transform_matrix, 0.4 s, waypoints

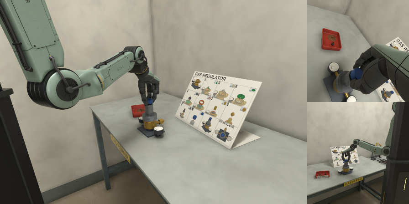R 318 463 968, 0 0 -100, 46 89 0, 30, tips 19 30 149, 30 79 150, 7 79 149, -13 52 67. Base. Camera 365 -385 1235, -3 95 -31, 100 1 -6
matrix: -0.889 0.457 0.001 0.318 0.457 0.889 0.004 0.463 0.001 0.004 -1.000 0.968; gripper: 0.030; thumb: 0.019 0.030 0.149; index: 0.030 0.079 0.150; middle: 0.007 0.079 0.149; ring: -0.013 0.052 0.067
base: 0.000 0.000 0.000

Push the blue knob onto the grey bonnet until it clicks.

matrix: -0.889 0.457 -0.001 0.318 0.457 0.889 0.002 0.462 0.002 0.001 -1.000 0.969; gripper: 0.016; thumb: 0.021 0.050 0.143; index: 0.030 0.067 0.147; middle: 0.007 0.069 0.145
